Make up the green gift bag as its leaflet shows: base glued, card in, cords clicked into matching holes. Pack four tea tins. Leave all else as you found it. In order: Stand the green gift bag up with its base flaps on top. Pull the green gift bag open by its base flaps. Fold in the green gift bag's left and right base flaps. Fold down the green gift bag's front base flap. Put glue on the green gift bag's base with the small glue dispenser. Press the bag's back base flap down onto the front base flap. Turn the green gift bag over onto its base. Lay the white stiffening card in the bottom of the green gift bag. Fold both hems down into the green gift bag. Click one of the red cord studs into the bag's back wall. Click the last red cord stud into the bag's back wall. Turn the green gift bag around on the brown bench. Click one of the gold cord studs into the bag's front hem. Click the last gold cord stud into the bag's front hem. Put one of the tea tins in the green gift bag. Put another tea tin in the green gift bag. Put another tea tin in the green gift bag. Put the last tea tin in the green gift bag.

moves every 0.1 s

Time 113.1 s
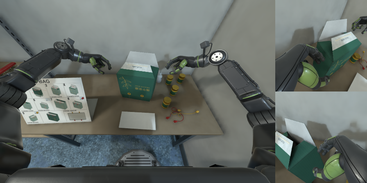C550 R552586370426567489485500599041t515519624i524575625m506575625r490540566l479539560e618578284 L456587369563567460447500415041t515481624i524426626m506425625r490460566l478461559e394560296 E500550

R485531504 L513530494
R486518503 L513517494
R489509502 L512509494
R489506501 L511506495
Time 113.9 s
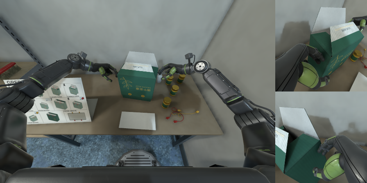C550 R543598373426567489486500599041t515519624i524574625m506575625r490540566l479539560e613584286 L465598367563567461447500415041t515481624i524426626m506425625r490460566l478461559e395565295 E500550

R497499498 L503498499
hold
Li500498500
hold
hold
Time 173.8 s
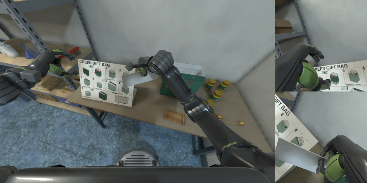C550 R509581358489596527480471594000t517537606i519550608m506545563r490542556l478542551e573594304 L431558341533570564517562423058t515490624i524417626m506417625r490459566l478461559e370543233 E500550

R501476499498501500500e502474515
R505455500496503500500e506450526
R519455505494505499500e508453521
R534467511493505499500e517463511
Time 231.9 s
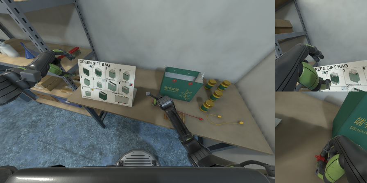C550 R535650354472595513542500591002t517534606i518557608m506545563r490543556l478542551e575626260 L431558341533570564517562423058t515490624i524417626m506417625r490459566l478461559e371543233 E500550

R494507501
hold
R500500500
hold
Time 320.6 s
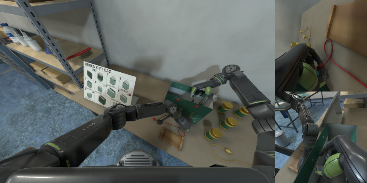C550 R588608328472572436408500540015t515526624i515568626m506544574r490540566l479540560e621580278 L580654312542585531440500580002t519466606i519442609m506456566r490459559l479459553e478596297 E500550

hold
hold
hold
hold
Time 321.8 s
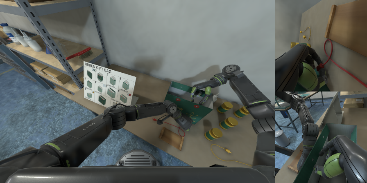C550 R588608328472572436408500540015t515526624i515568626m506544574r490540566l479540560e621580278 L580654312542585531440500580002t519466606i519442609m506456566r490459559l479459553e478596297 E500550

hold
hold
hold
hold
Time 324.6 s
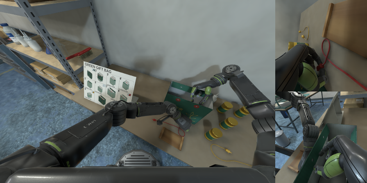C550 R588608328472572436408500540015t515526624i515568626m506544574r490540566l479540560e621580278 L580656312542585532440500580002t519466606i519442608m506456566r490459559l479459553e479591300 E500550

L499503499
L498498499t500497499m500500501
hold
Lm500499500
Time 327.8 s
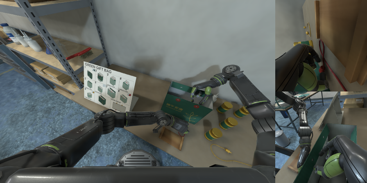C550 R588608328472572436408500540015t515526624i515568626m506544574r490540566l479540560e621580278 L578655313555565552432500573017t517476607i517431608m506456574r491460565l478461560e464604295 E500550

hold
L499499499
L499500499
L499502499
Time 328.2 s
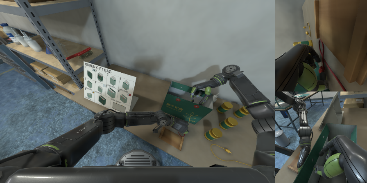C550 R588608328472572436408500540015t515526624i515568626m506544574r490540566l479540560e621580278 L578656313555565552432500573017t517476607i517431608m506456574r491460565l478461560e464604295 E500550

L499502499
L499502499
L499502499
L499499499
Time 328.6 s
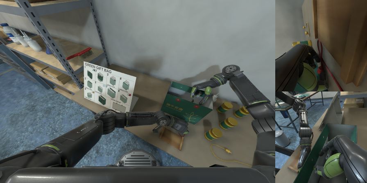C550 R588608328472572436408500540015t515526624i515568626m506544574r490540566l479540560e621580278 L578656313556565552432500573017t516476606i517431607m506456574r491460565l478461560e465604295 E500550

hold
hold
hold
hold
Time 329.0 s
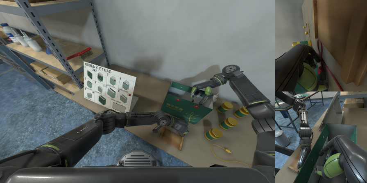C550 R588609328472572436408500540015t515526624i515568626m506544574r490540566l479540560e621580278 L578656313555566551432500573017t516476606i517431607m506456574r491460565l478461560e465604295 E500550

Lt501499500
Lt501498500i500502501
L498499499500495500500i500501500
L498498500500488500500t501496499i501504499m500500498r499500498l501500498
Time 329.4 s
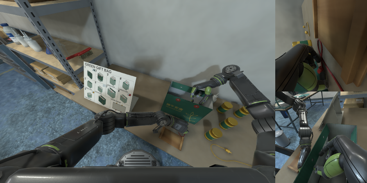C550 R588609328472572436408500540015t515526624i515568626m506544574r490540566l479540560e621580278 L578656313554566553430500571015t517474606i517432608m506456574r491460565l478461560e464605294 E500550

L497498501500488500500t501494498i501506497m500500497r500500497
L498498501i501506498m500500497l501500497
Lt500496499m500500497r500500497l501500497
Lt499503502i499498502m500500503r500500503l500500502
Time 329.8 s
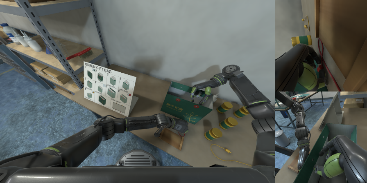C550 R588608328472572436408500540015t515526624i515568626m506544574r490540566l479540560e621580278 L577656314548566558423500563006t518468605i518438606m506456571r491460562l479461557e464610290 E500550

Lt499503502m500500502r500500502l500500502
Lm500500503
Lm500500502r500500502l500500501
hold
Lt501500500m500500501
hold
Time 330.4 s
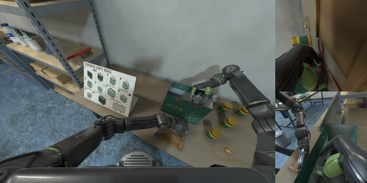C550 R588609328472572436408500540015t515526624i515568626m506544574r490540566l479540560e621580278 L577656314548566558423500563011t517471607i517435608m506457574r491460566l479461559e464610290 E500550

hold
Lt500495500i501505500
L499498499
Li501505500
Lt500498500i500505500
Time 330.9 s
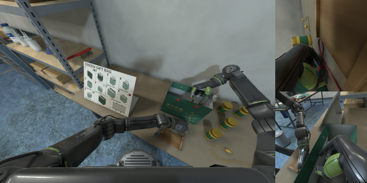C550 R588608328472572436408500540015t515526624i515568626m506544574r490540566l479540560e621580278 L577656314548566558423500563004t517467607i518440608m506457574r491460566l479461559e464610290 E500550

Li500505500
Lt500501500i500501500
Lt500500498i500501498m500500499r500499499
Lt501497497i501503497m500500497r500500497l500500498
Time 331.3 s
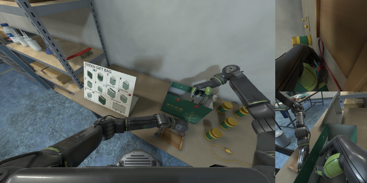C550 R588608328472572436408500540015t515526624i515568626m506544574r490540566l479540560e621580278 L577656314548566558423500563004t517467606i518441607m506457574r491460566l479461559e464610290 E500550

Lt501496497i501504497
Lt501495498i501505498m500500497r500500497l501500497
Lm500500497r500500497
Lm500500497l501499498
Lt500496498m500500497r500500497l500500498
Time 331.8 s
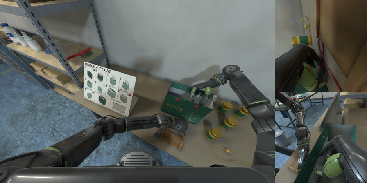C550 R588608328472572436408500540015t515526624i515568626m506544574r490540566l479540560e621580278 L577656314548566558423500563002t518466606i519442607m507457569r491460561l479460556e464610290 E500550

L499498499t500495498i501507497m500500497l500500498
L499495499m500500497r499500497l500500498
L500491499t500494497i501508497m500500497r499499497l500499498
L499488500m500500497l500499498
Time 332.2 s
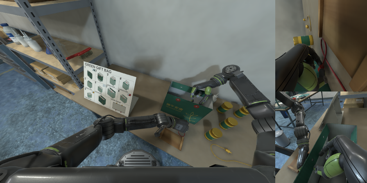C550 R588609328472572436408500540015t515526624i515568626m506544574r490540566l479540560e621580278 L577654314548566558423500563002t518466606i518442608m507457565r490460558l479460553e463609290 E500550

L499485500t500493497l500499498
L499482499
L499483499m500499499r500499499l500499499e500495505
L499491499500499500500e500496504
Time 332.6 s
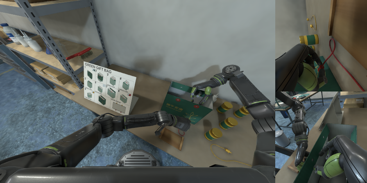C550 R588609328472572436408500540015t515526624i515568626m506544574r490540566l479540560e621580278 L577647314548566558423500563003t518467607i518442608m507456563r490459557l478459551e463608292 E500550

hold
Lm500499499r500498499
hold
hold
R499499498 L498478496e498492509
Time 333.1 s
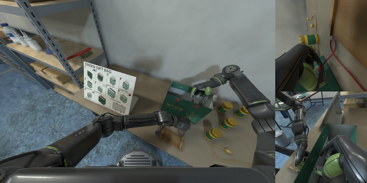C550 R588608328472572436408500540015t515526624i515568626m506544574r490540566l479540560e621580278 L577647314547566559422500563003t518467607i518442608m507455562r490457556l478458551e462608292 E500550

R499499497501501499500 L497459493500500499500e495485516
R499498497502501499500 L497458493497500497500e495483517
R499498497 L499467494493500495500e496482517
R499499497501501500500 L501474495490501493500
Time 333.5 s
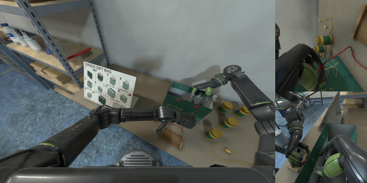C550 R588608328472573438409500541015t515526624i515568626m506544574r490540566l479540560e622580276 L577630311551567554423509563003t518467607i518442608m507455562r490457556l478458551e460601299 E500550

R499499497501501499500 L501479496487501491500
R499499497501501499500 L502481497486501490500
R499499497502501499500 L502481497487500489500e495489509
R499498497 L502482497487500489500e495484512
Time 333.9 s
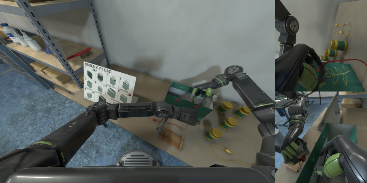C550 R588609327472575440409500542015t515526624i515568626m506544574r490540566l479540560e623579274 L579622309562567540426533559003t518467607i518442608m507455562r490457556l478458551e457597303 E500550

R499498497501501500500 L502483497487501490500e497484511
R499499497501502500500 L503483500488501491500e499487508
R499499497501501499500 L504482502490500493500e502491506
R499498497502501499500 L505480507494500496500e505492505
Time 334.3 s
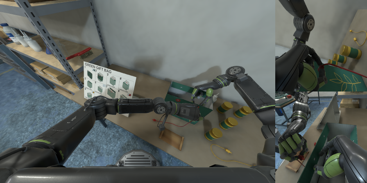C550 R588609326472576442410500544015t515526624i515568626m506544574r490540566l479540560e624579272 L581614310570565528432551552003t518467607i518442608m507455562r490457556l478458551e456592306 E500550

L506481509e508492503
L503487506500500499500e506496501
L500496501e503499500
hold
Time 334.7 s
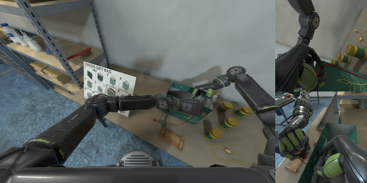C550 R588609326471577442410500545015t515526624i515568626m506544574r490540566l479540560e625579271 L582611313571565528432552552003t518467607i518442608m507455562r490457556l478458551e457590307 E500550

hold
hold
hold
hold
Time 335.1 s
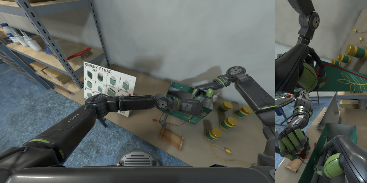C550 R588609326471577442410500544015t515526624i515568626m506544574r490540566l479540560e625579271 L582611313571565528432552552003t518467607i518442608m507455562r490457556l478458551e457590307 E500550

hold
hold
hold
Lt500494497i502508495
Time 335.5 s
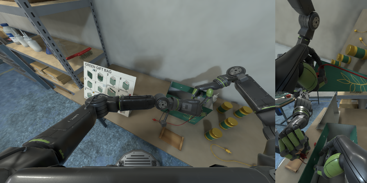C550 R588609326471577442410500545015t515526624i515568626m506544574r490540566l479540560e625579271 L582611313571565528432552552003t518467607i518442608m507455562r490457556l478458551e457590307 E500550

hold
hold
hold
hold
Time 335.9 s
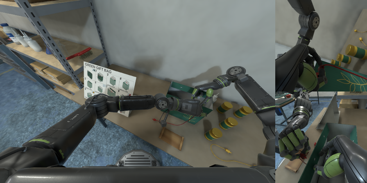C550 R588609326471577442410500544015t515526624i515568626m506544574r490540566l479540560e625579271 L582611313571565528432552552003t518467607i519442608m507455562r490457556l478458551e457590307 E500550

hold
hold
hold
hold
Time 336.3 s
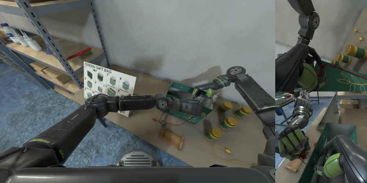C550 R588609326471577442410500544015t515526624i515568626m506544574r490540566l479540560e625579271 L582611313571565528432552552003t518467607i519442608m507455562r490457556l478458551e457590307 E500550

hold
hold
hold
hold
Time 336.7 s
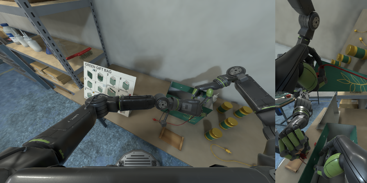C550 R588609326471577442410500545015t515526624i515568626m506544574r490540566l479540560e625579271 L582611313571565528432552552003t518467607i519442608m507455562r490457556l478458551e457590307 E500550

hold
hold
hold
hold
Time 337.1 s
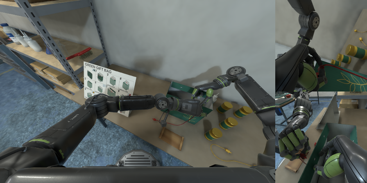C550 R588609326471577442410500545015t515526624i515568626m506544574r490540566l479540560e625579271 L582611313571565528432552552003t518467607i519442608m507455562r490457556l478458551e457590307 E500550

hold
hold
hold
hold
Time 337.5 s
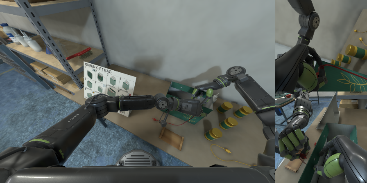C550 R588609326471577442410500545015t515526624i515568626m506544574r490540566l479540560e625579271 L582611313571565528432552552003t518467607i519442608m507455562r490457556l478458551e457590307 E500550

hold
hold
hold
hold
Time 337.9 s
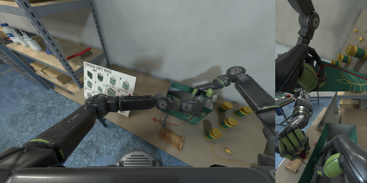C550 R588609326471577442410500545015t515526624i515568626m506544574r490540566l479540560e625579271 L582611313571565528432552552003t518467607i519442608m507455562r490457556l478458551e457590307 E500550

hold
hold
hold
hold
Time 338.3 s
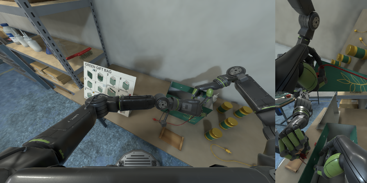C550 R588609326471577442410500545015t515526624i515568626m506544574r490540566l479540560e625579271 L582611313571565528432552552003t518467607i519442608m507455562r490457556l478458551e457590307 E500550

hold
hold
hold
R498499497 L499500502501496500500e501498501
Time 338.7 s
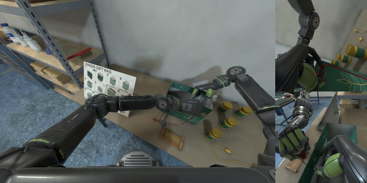C550 R588609326471577442410500544015t515526624i515568626m506544574r490540566l479540560e625579271 L582611313571565528432552552003t518467607i519442608m507455562r490457556l478458551e457590307 E500550

R497499496 L500499503502493500500e501497502
R497499496 L501498501502493499500
R498500496 L501498502502493499500e503522486
R498500496 L500499504501495499500
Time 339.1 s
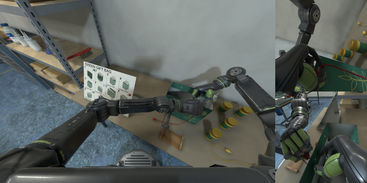C550 R587609325471577442410500545015t515526624i515568626m506544574r490540566l479540560e625579270 L583611315568563537427551546003t518467607i519442608m507455562r490457556l478458551e458594305 E500550

R498499497 L500498504
R498499498 L500499504
L501499503
L501499503
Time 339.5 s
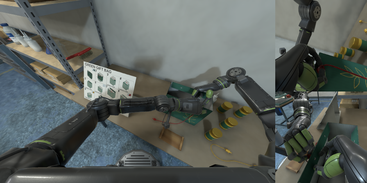C550 R587609324471577442410500545015t515526624i515568626m506544574r490540566l479540560e625579269 L584611317568563538427551545003t518467607i519442608m507455562r490457556l478458551e458593305 E500550

L501498503
L501498503
L501499502
L500499502
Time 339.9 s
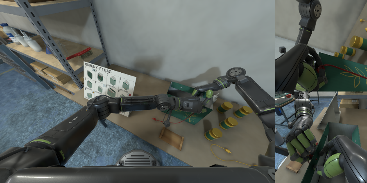C550 R587609324471577442410500545015t515526624i515568626m506544574r490540566l479540560e625579269 L584611319568563538427551545003t518467606i519442608m507455562r490457556l478458551e459591306 E500550

L500499502
L500499501
hold
hold
